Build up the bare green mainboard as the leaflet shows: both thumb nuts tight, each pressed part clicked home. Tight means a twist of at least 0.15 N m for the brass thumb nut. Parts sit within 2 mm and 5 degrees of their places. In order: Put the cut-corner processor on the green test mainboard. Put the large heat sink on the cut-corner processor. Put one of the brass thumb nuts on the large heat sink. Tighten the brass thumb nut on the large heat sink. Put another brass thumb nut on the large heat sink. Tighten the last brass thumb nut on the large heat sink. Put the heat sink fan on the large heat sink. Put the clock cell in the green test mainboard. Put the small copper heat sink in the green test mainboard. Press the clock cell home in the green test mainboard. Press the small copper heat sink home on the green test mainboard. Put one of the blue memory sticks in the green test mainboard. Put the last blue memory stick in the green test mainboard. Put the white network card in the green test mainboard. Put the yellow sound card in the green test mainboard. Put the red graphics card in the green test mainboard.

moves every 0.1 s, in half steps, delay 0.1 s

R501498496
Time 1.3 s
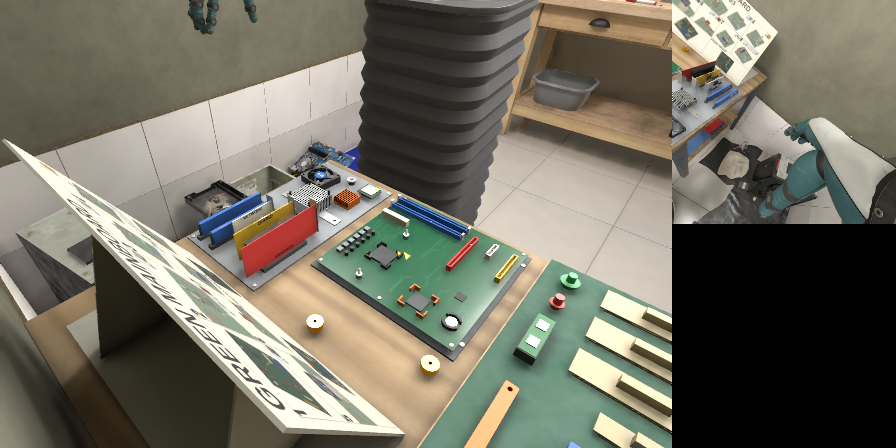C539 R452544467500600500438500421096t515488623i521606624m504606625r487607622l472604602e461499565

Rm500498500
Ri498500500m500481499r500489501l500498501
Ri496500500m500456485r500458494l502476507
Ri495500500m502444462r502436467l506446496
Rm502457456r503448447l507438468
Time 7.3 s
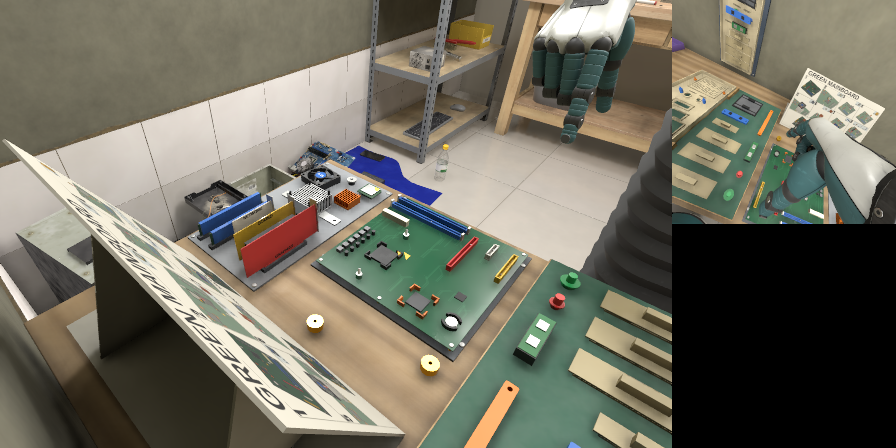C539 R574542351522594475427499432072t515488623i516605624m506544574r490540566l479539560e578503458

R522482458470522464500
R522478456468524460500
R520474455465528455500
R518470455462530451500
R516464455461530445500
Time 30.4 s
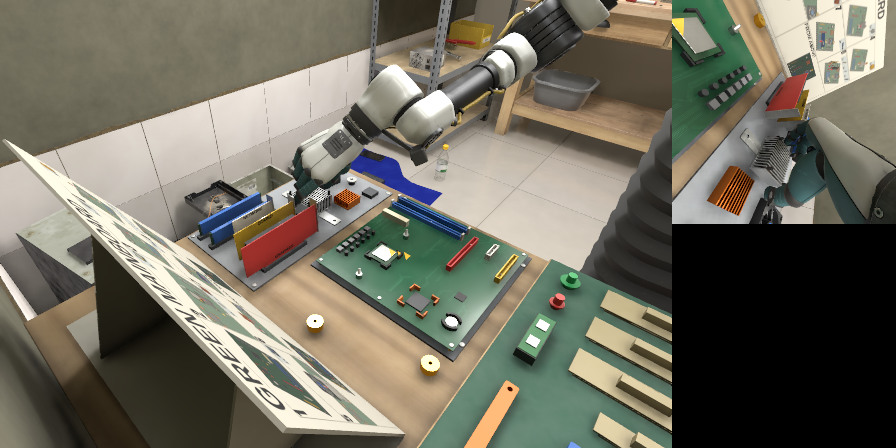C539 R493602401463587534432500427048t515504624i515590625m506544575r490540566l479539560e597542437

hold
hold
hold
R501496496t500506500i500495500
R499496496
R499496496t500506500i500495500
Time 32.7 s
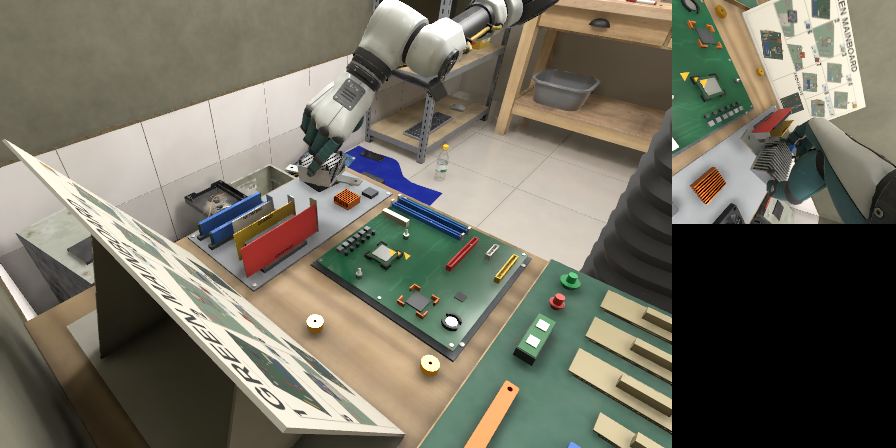C539 R500579393463591519461503408034t515513624i515580625m506544564r491541558l479540552e588523456

R530478471495460493500
R528482472495460495500
R530488471497460494500r500501499l500501499
R530492471495458497500
R530494471496458499500
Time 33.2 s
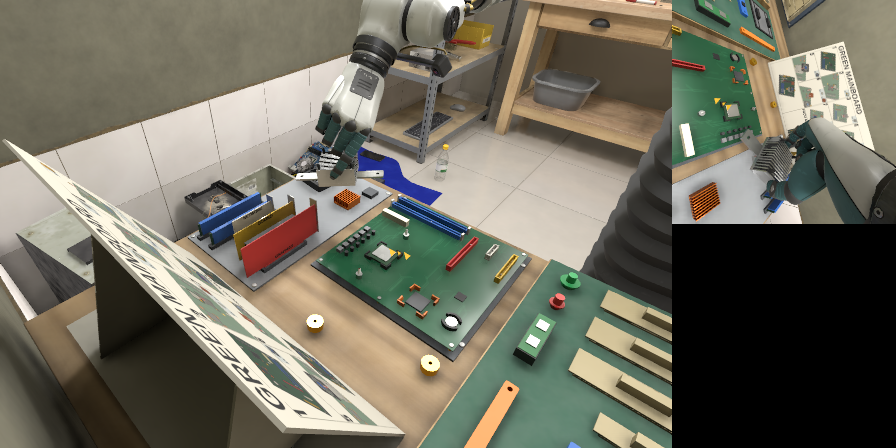C539 R507576386463593504494502400035t515513624i515580625m506545563r490542557l478542551e585516458

R530498471496458501500
R530500471496458503500
R530504471496458503500
R530506471496458503500
R530510469495458505500
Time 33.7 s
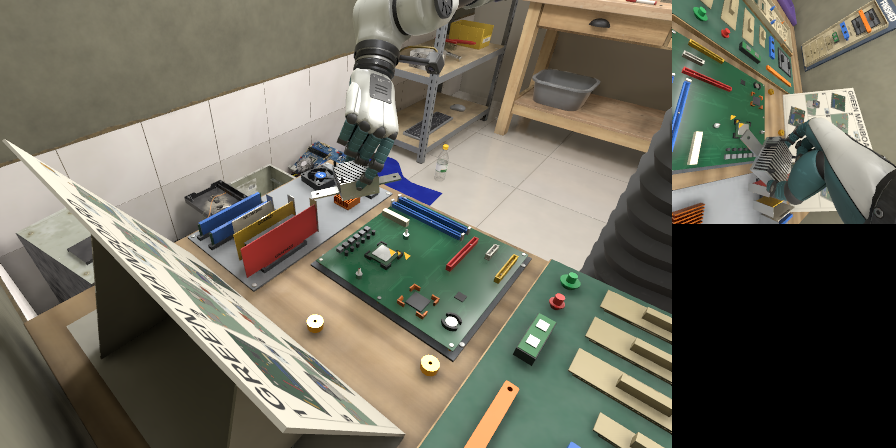C539 R514577378464592486531498405035t515513624i515580625m506545563r490542556l478542551e584519454

R530514469495458507500
R530520471495460509500
R530524473497462509500
R530528473495462509500
R526532474495466509500
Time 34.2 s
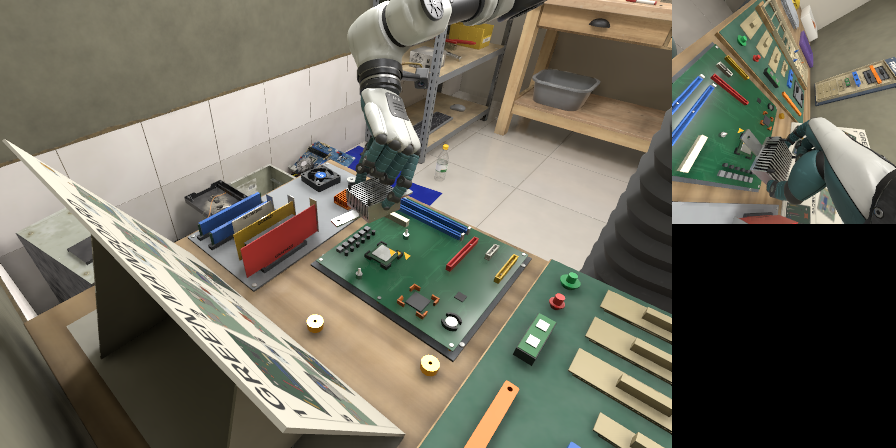C539 R520583371465589471560498420035t515513624i515580625m506545563r490542556l478542551e585526447

R523536478497472509500
R518542483499478508500
R513540490499484506500
R509532493
R506520497500496502500
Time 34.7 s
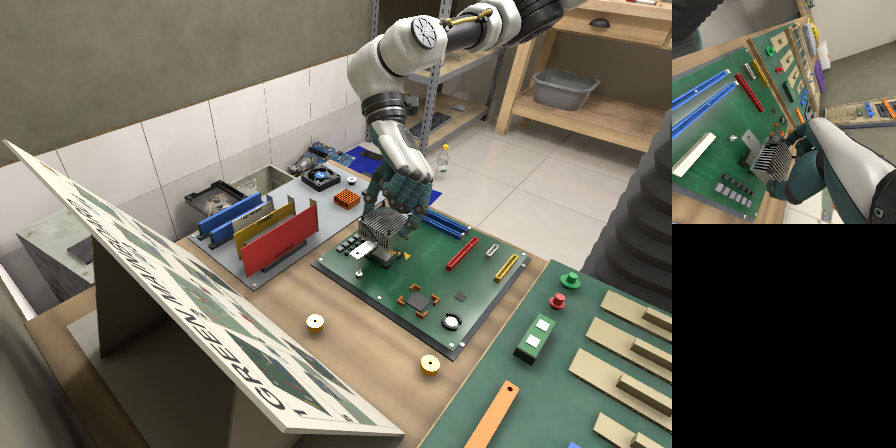C539 R524592367466587463573500431035t515513624i515580625m506545563r490542556l478542551e587533439

R504508499
hold
hold
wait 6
R502500500
R502502498
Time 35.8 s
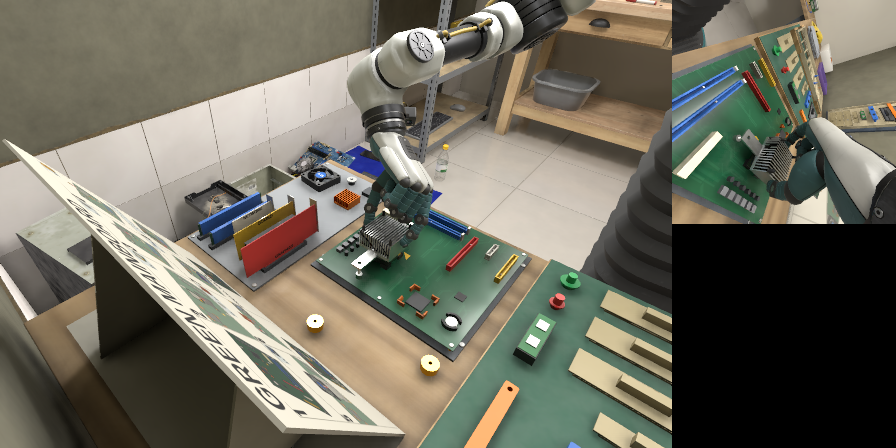C539 R524594366466587464573500432035t515513624i515580625m506545563r490542556l478542551e587534438

R502504498t499521496r500501499
R504504497
R504506499
R504506499
R502506502t502522497
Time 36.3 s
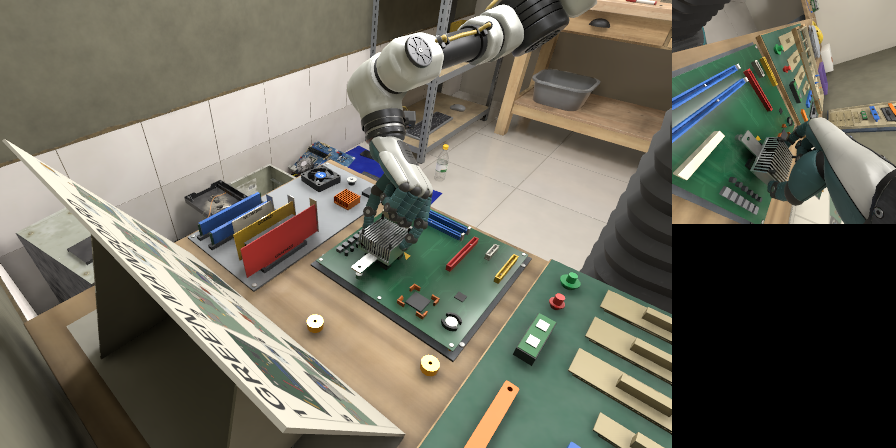C539 R524596366466587463573500432035t514513624i515580625m506545563r490543555l478542551e588535436

R502506502
R502508500
R502506500
R502504500
hold
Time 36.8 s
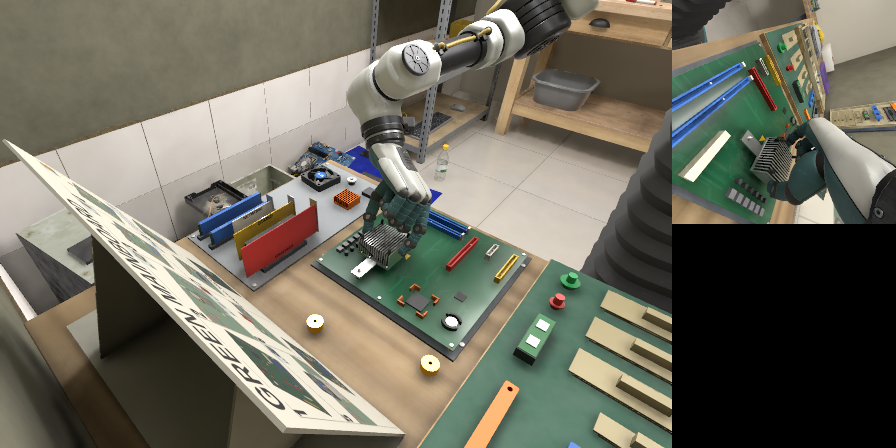C539 R524598366466587463573500432035t514513624i515580625m506545563r490543555l478542551e588535435

hold
Rt501517498i502484498
Rt500506500i500495500
Rt500499500i500501500
Rt500497500i500503500
Rt500495500i500505500
Rt501493500i501508500m500499505r500498504l500498504
Rt501495500i500506500m500498507r500499503l500499503
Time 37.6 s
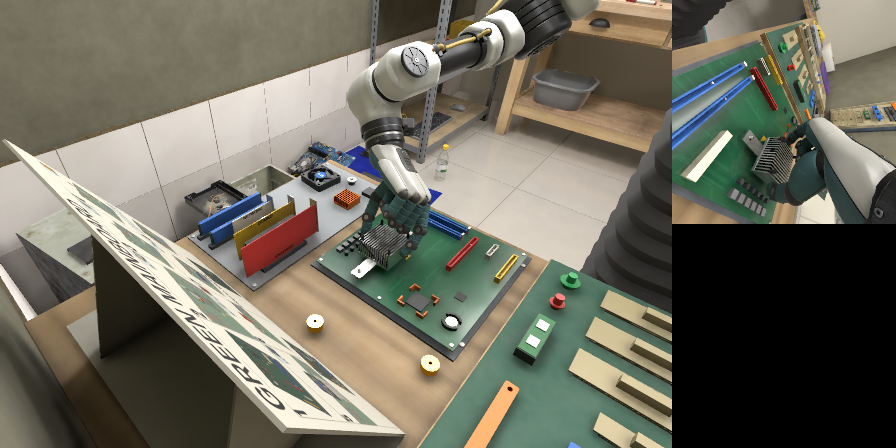C539 R524599366466587464573500432045t514506624i515587626m506544565r490542557l478541553e588536435

Ri500503500m500499509r500498507l501498506
Rm500500506r500499504l500500503
Rm500501504l500500503
R502494500t500501500m500500502r500500502l500500502
R502480500r500500502
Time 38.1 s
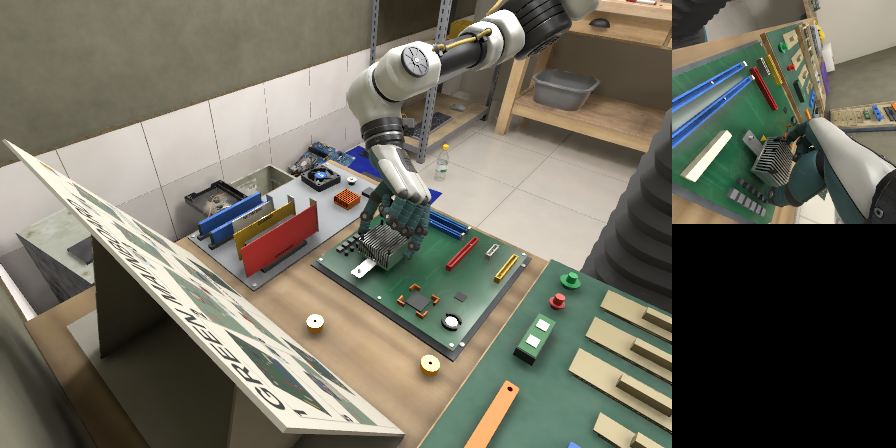C539 R524598366466587463573500432046t515505624i515589626m506543573r490540563l478540558e588536435

R504464497m500500501
R504450489499508496500r500500502l500500501
R507448479499516490500r500500502
R507458467498526484500
R508470458497532480500l501499501
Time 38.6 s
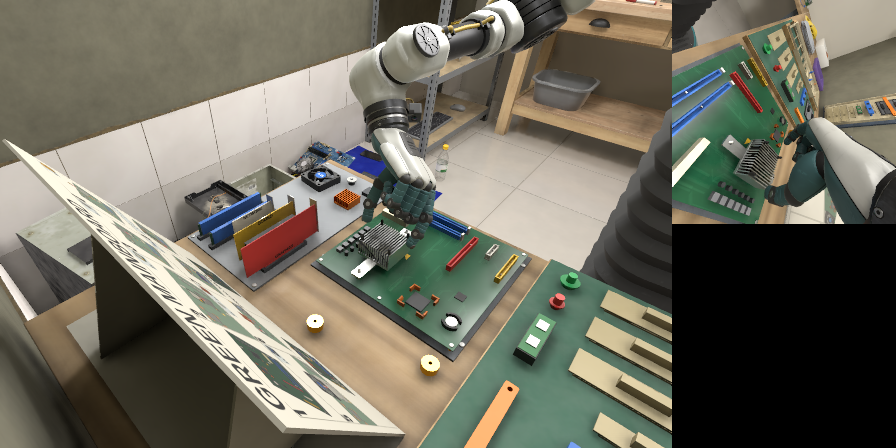C539 R525590363467588466567496426046t515505624i515589626m506544574r490540566l478540559e587533438

R510484456497534478500
R509488454497536478500
R509494454499536480500
R507494454499536480500
R510498456499536482500
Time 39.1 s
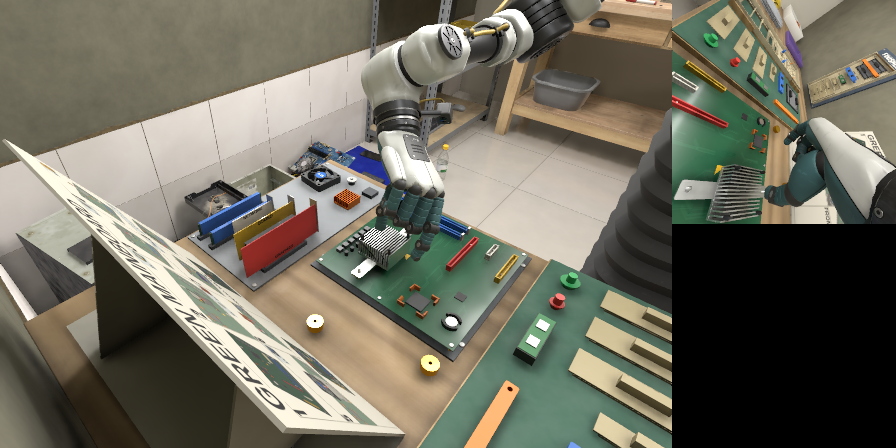C539 R526588353475593473541485410046t515505624i515589626m506544574r490540566l479539560e590538433

R510498456499538482500
R510500456501538482500
R508500456502538484500
R510502456502538484500
R510504456502538486500
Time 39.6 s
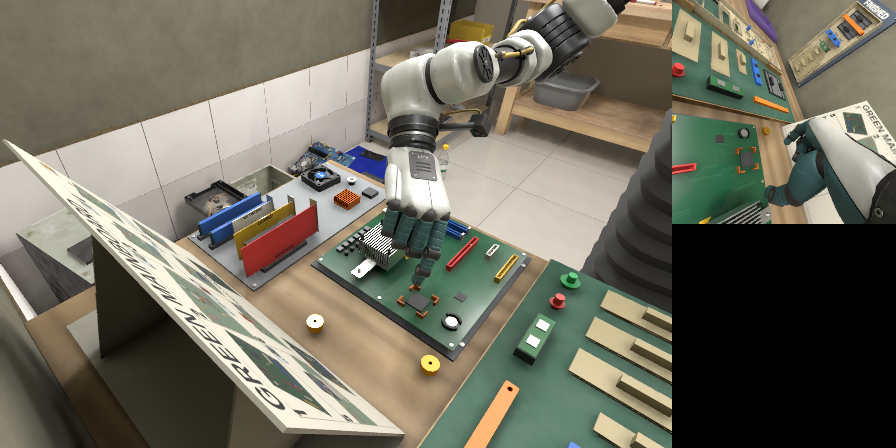C539 R528589342482597481506482402046t515505624i515589626m506544574r490540566l479539560e595544425

R510506456504538485500
R510506456504538485500
R510508456506538485500
R508508456506538487500
R508510456506540487500
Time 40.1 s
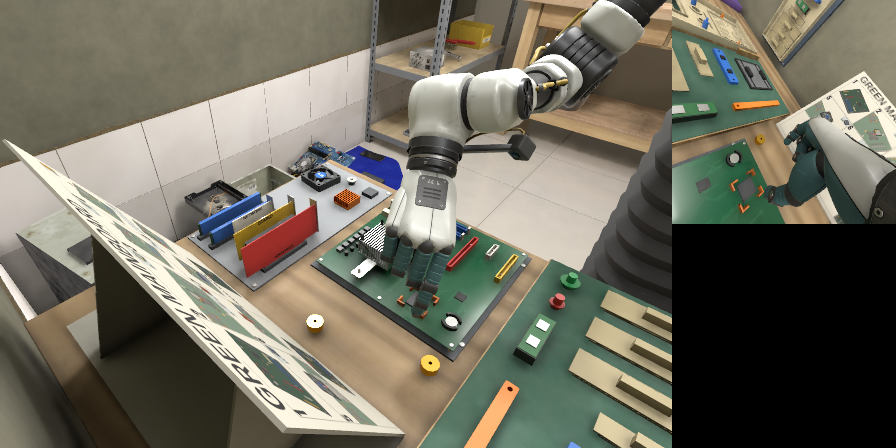C539 R530591333489599489476486404046t515505624i515589626m506544574r490540566l479539560e602549411

R510512456506540489500
R510514456506540489500
R510514456507538491500
R508514460507534491500
R509516466507530493500
